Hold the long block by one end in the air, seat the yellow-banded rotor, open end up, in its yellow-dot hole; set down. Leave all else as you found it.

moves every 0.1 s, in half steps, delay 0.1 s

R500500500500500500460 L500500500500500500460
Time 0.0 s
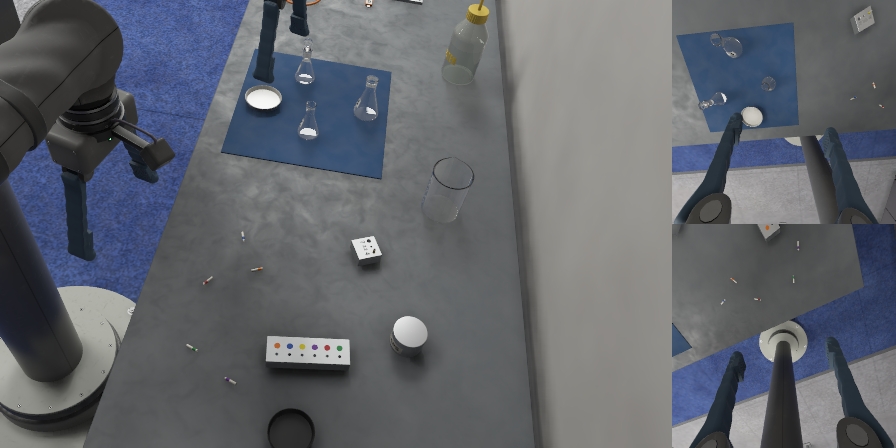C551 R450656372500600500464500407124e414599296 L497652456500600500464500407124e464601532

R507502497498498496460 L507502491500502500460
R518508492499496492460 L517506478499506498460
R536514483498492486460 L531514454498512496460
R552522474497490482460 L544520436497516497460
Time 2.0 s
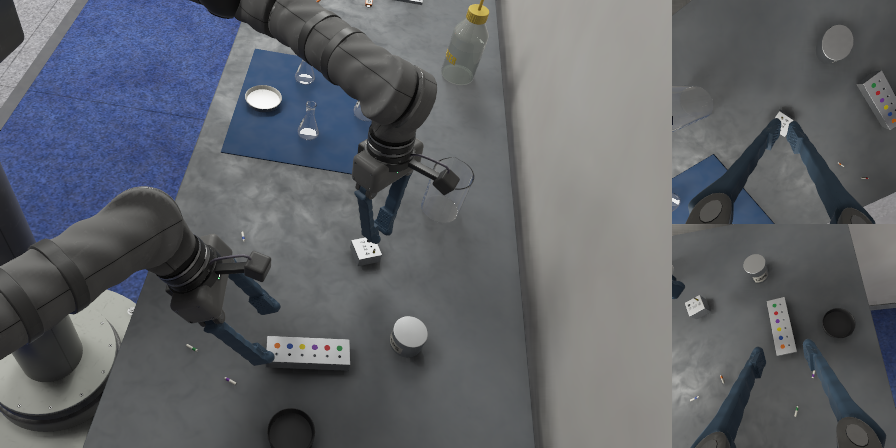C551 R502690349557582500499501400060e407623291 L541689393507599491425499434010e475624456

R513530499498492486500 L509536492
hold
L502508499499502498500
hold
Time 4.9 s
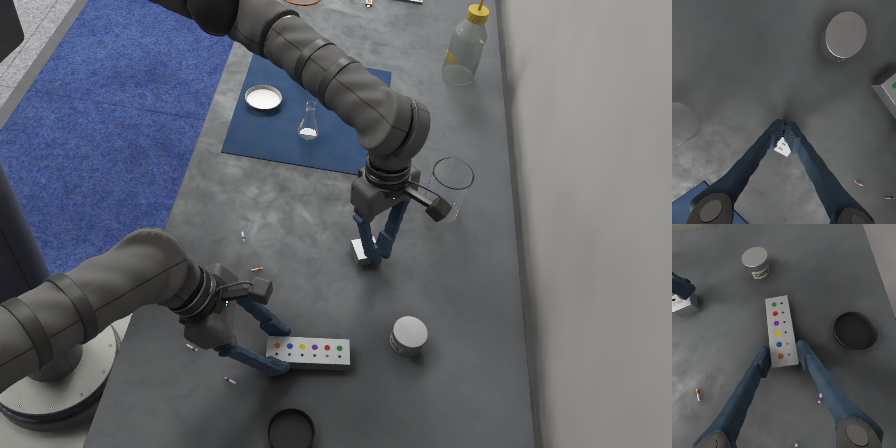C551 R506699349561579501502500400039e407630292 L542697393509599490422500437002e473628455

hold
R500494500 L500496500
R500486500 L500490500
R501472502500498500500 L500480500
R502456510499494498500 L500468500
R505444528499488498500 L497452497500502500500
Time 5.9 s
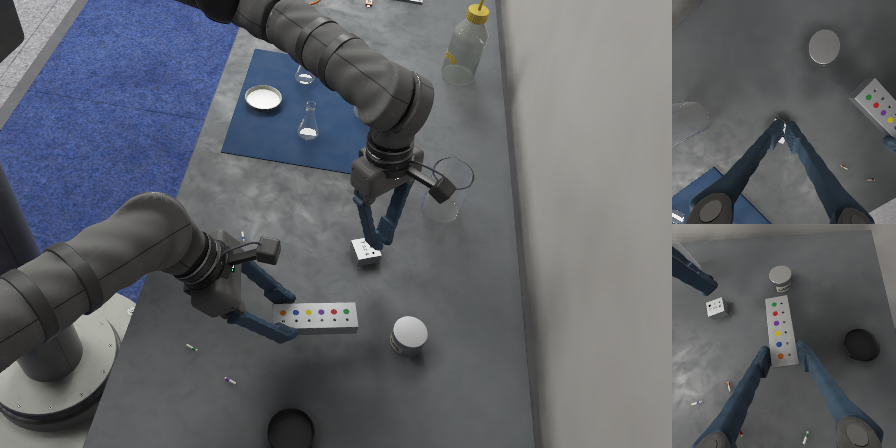C551 R507686360561579508513500401039e412623294 L538682390508599488420500439002e475623457

R513482581499476498500 L424428434501510502500
R509492563499478498500 L421456431501510502500
R505496548501482497500 L424478434499510503500
R504498529 L435502445499508503500
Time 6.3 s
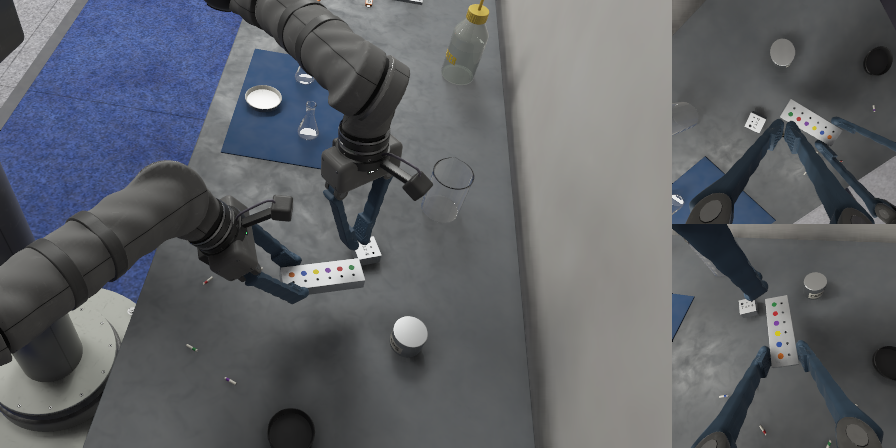C551 R509684372559579515525500403039e417622299 L526672379508599488417500444002e475618455

R502498514 L448518455499508503500
L466528471499508503500
L482530484
L491526493498504501500
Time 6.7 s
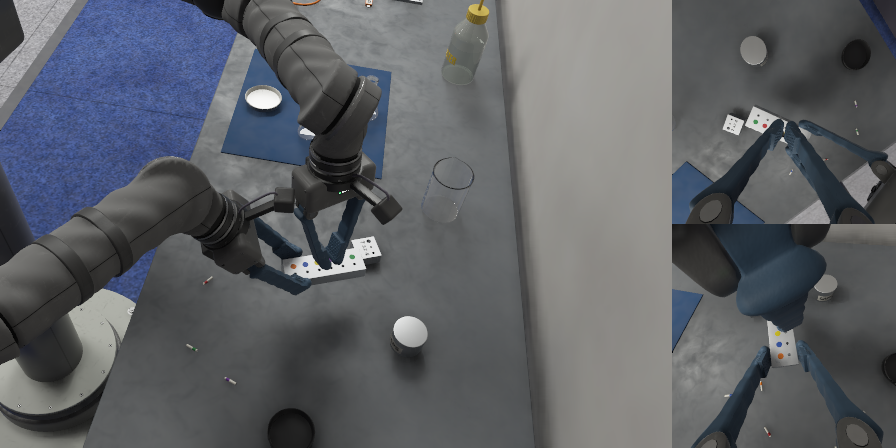C551 R510684374559579517527500404039e418623299 L519676373506599488415498448002e474621453

L497518497
L499510498500502500500
hold
L500502500
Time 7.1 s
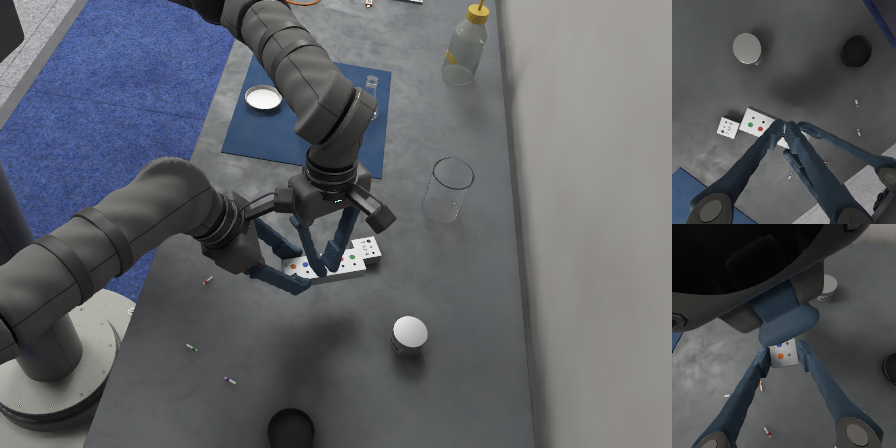C551 R510684374559579517527500404039e418623299 L519678372505599487414498449002e474622453

hold
hold
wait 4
L500502500
L499504498
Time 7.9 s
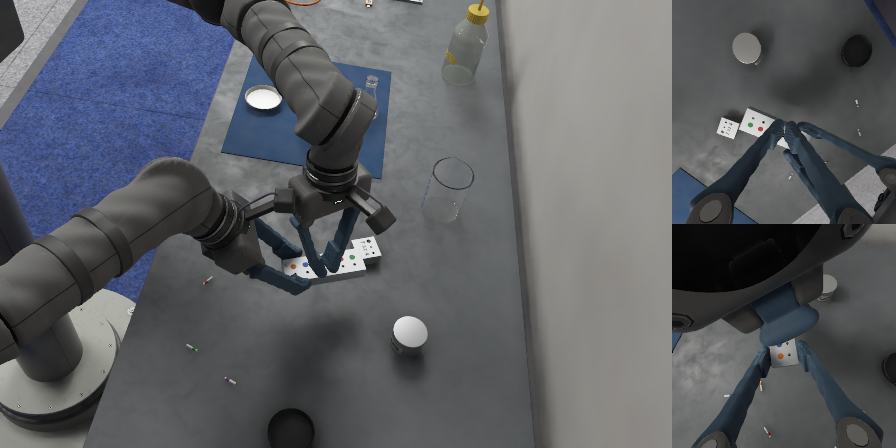C551 R510684374559579517527500404039e418623299 L519679372505599487414498449002e474622453

L499506498
L499506498
L500506500
L500506500
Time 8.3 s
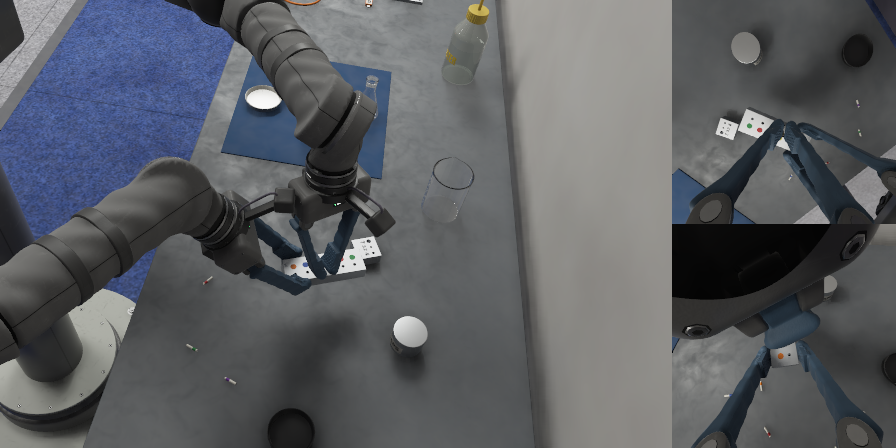C551 R510684374559579517527500404039e418623299 L519680372505599487414498449002e474623453

hold
hold
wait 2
L500502500
hold
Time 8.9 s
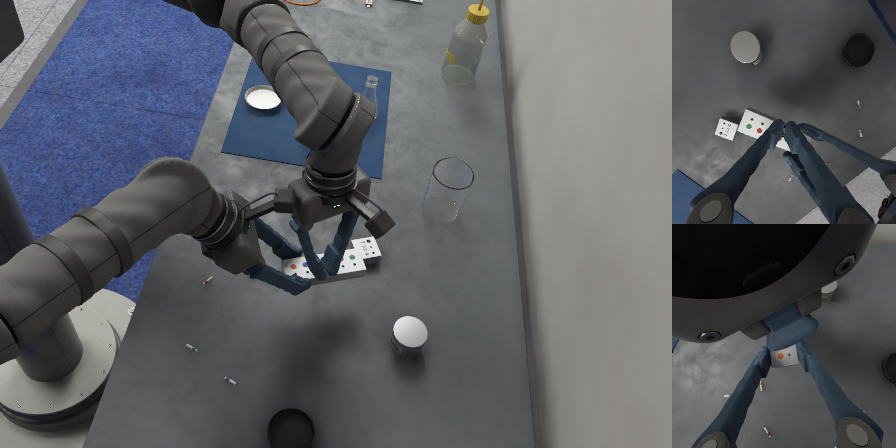C551 R510684374559579517527500404039e418623299 L519680372505599487414498449002e474623453

L500506500
L500508500
L500508500
L500506500
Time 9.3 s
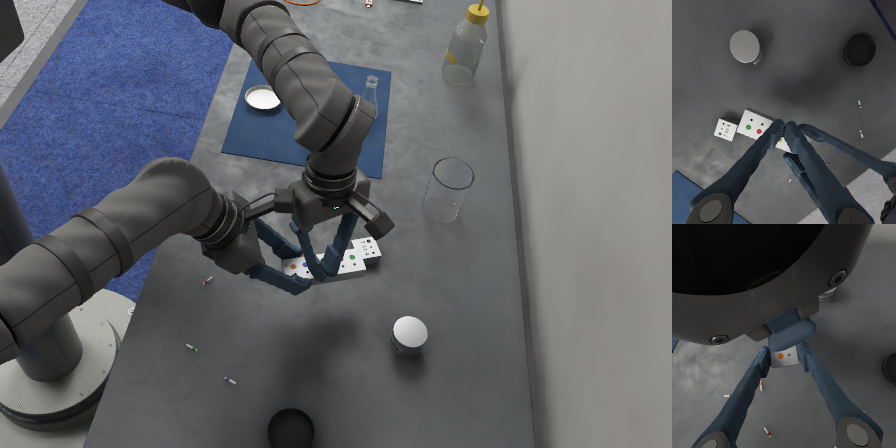C551 R510684374559579517527500404039e418623299 L519681372505599487414498449002e473624453

L500504500
hold
hold
hold
L500500500500500500510
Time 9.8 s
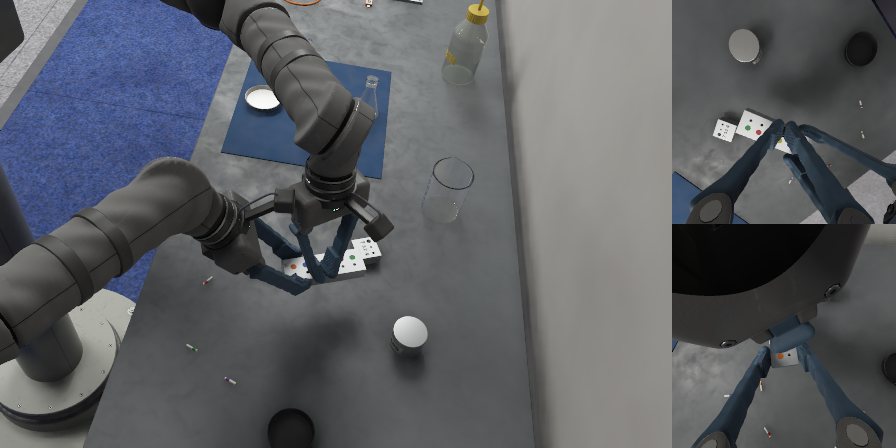C551 R510684374559579517527500404039e418623299 L519682372505599487414498449002e473624453

L500500500500500500506
hold
hold
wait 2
L500498500
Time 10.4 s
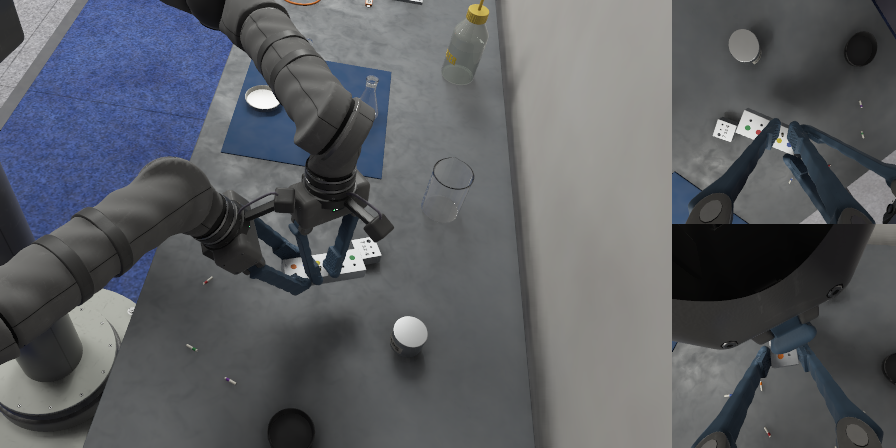C551 R510684374559579517527500404039e418623299 L519682372505599487414498449012e473624452

L500492500
L500482500
L500466500
R498498496 L499454503500500500538
R497498482500504500500 L501442513
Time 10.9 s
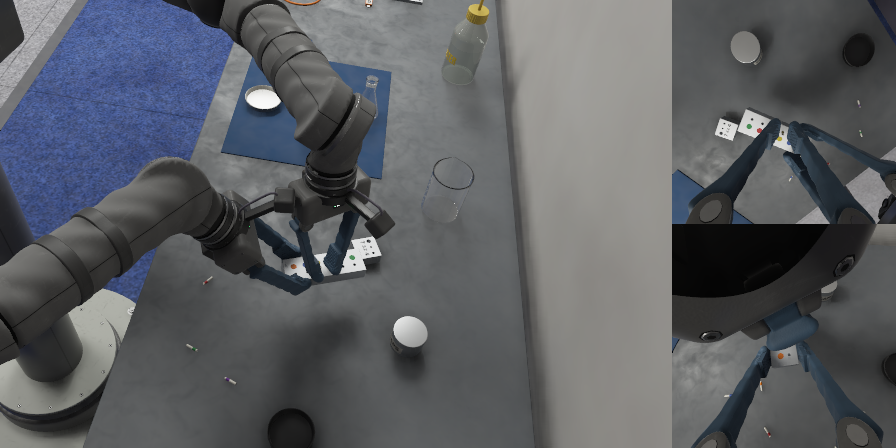C551 R510684374559579517527500404039e418623299 L519678372505599487414498449012e474622453

R493500464500508500500 L506440530
R491504439500514500500 L512444560
R487512419500518500500 L517456586
R484524405500520500500 L519470596
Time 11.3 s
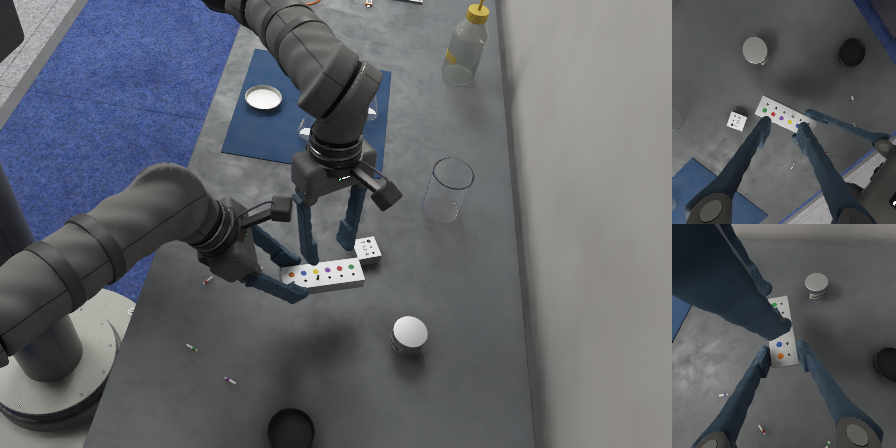C551 R508685365560579513521500402039e413622296 L520668380506599487414498449050e477618461

R484538405500522500500 L516482589
R486550421499522498500 L512494571
R492556445499520498500 L509498553
R496550469499518498500 L505500533
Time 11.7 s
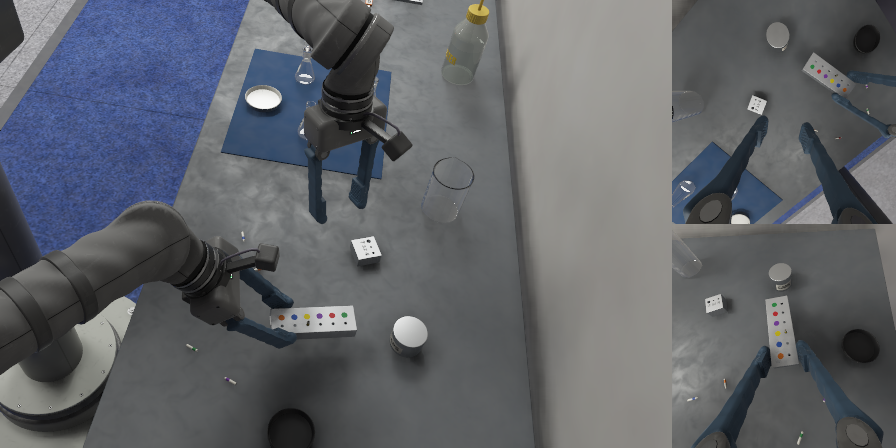C551 R506691352561579506509500400039e407626291 L523666392506599487414498449050e479618473

R497542484500514500500 L502500514
R500530494500510500500
R499520498
hold
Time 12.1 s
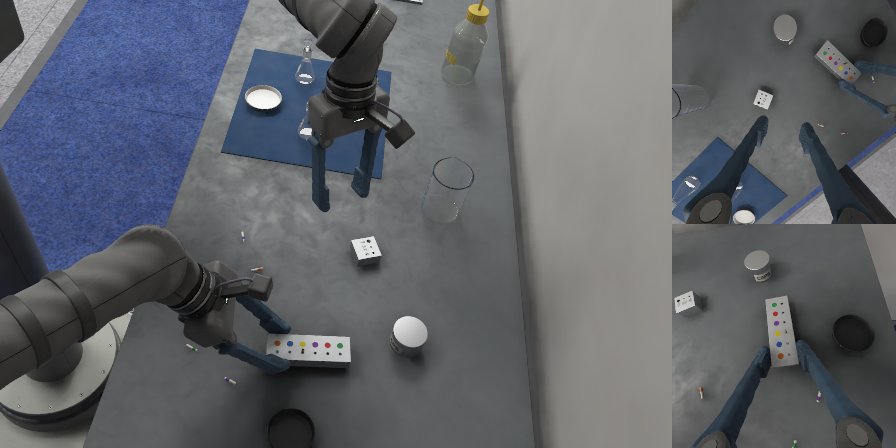C551 R506699349561579501502500400039e407629292 L523666395505599487414498449050e479618475

hold
hold
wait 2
R500502500500500500515
hold
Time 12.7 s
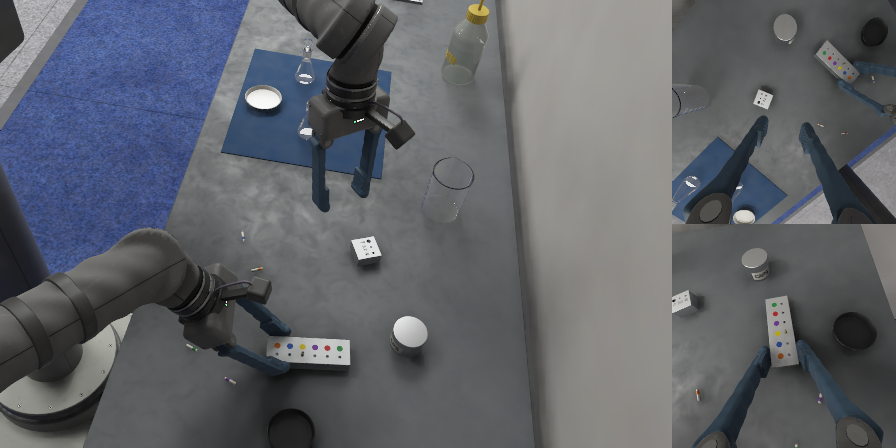C551 R506699349562579501501500400039e407630292 L523666395505599487414498449050e479618475

hold
R500500500
hold
hold
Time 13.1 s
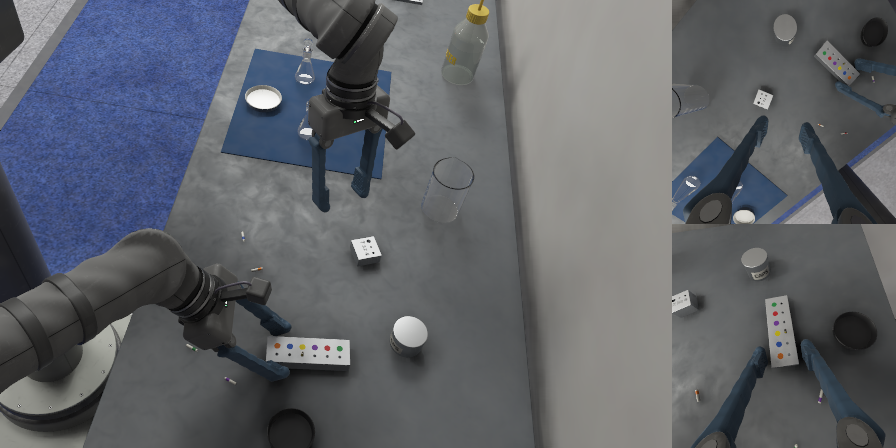C551 R506699349562578501501500400054e407630292 L523666395505599487414498449050e479618475

R500492500
R500480500e498496496
R494456500
R480428500
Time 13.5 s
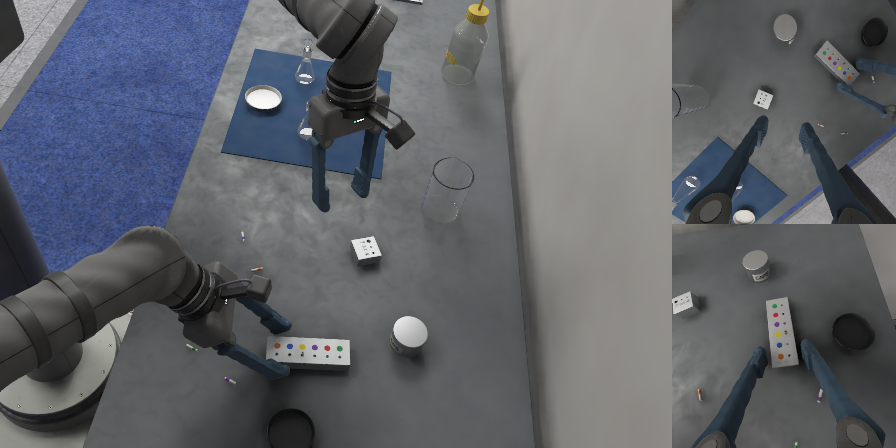C551 R505697349562579501501500400054e406629291 L523666395505599487414498449050e479618475

R470412500
R458412498
R461436499501500502500
R475462498
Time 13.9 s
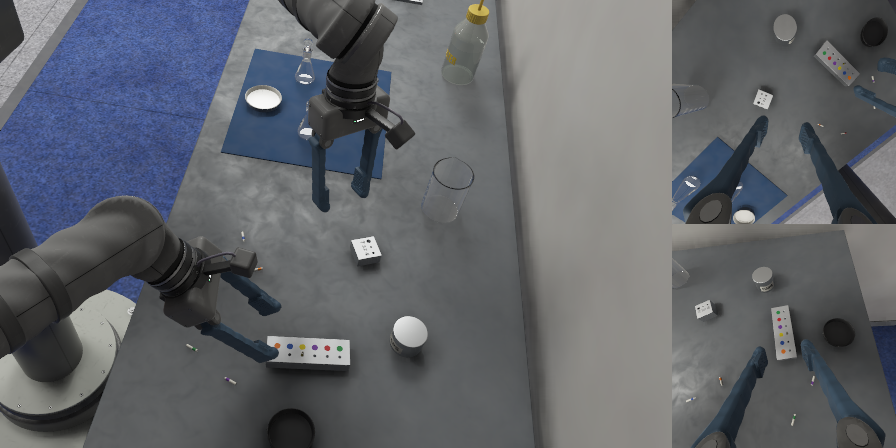C551 R499682349562578501501500400054e403621288 L523666395505599487414498449050e479618475

R489486500
hold
hold
hold
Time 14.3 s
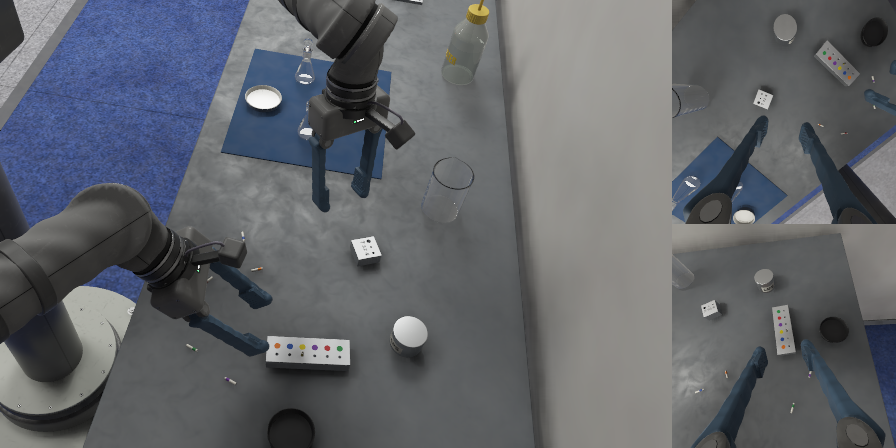C551 R498681349562579501501500400054e402620287 L523666395505599487414498449050e479618475

hold
hold
hold
hold
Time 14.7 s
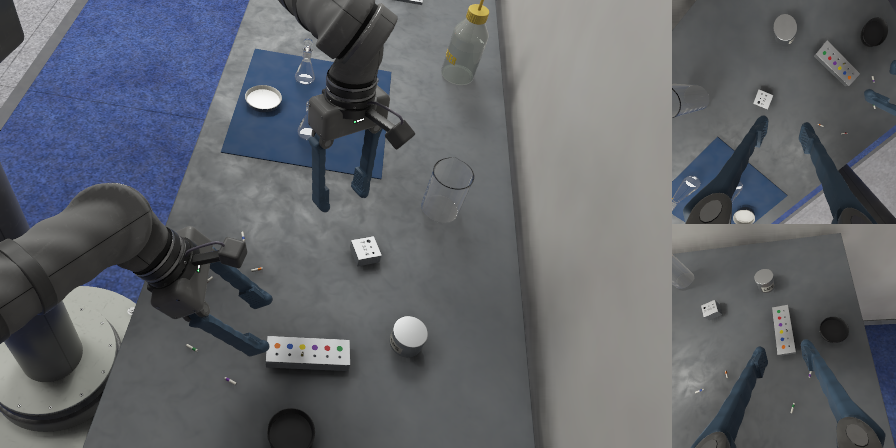C551 R498681349562579501501500400054e402620287 L523666395505599487414498449050e479618475

hold
hold
hold
hold
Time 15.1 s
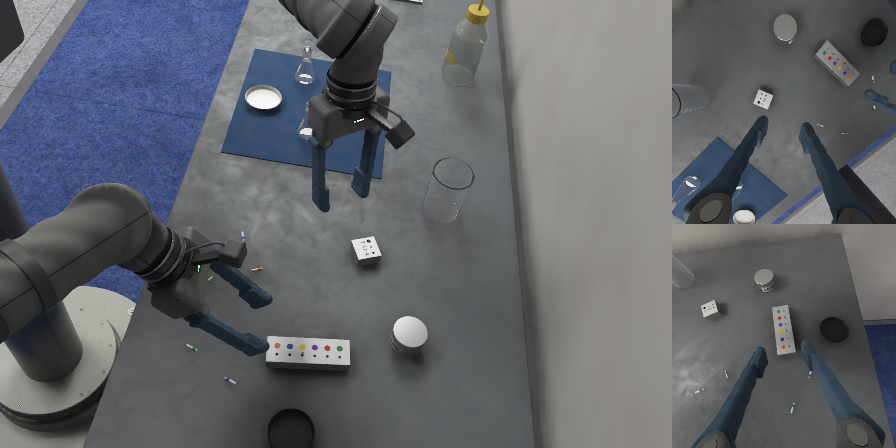C551 R498681349562579501501500400054e402620287 L523666395505599487414498449050e479618475

done
